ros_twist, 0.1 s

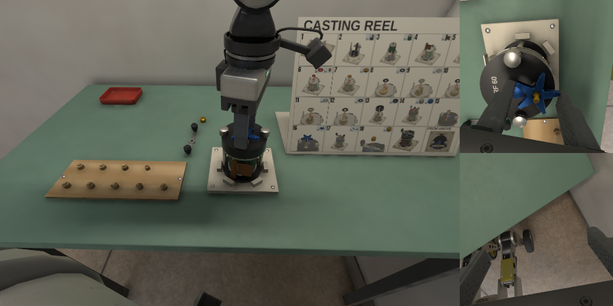R 400 -357 1075, 0 0 -100, 0 -100 0, 110. L 376 104 986, 0 0 -100, -100 -6 0, 48. Base. Head 22 45. Camera 115 30 1204, 65 26 -71, 37 -93 0

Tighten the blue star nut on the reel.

right_twist: {linear: {x: 0.000, y: 0.000, z: 0.000}, angular: {x: 0.00, y: 0.00, z: 0.00}}
right_gripper: {position: 0.110}
left_twist: {linear: {x: 0.000, y: 0.000, z: 0.000}, angular: {x: 0.00, y: 0.00, z: -1.83}}
left_gripper: {position: 0.038}
cmd_vel: {linear: {x: 0.000, y: 0.000}, angular: {z: 0.00}}
head: {pan: 0.00, tilt: 0.00}
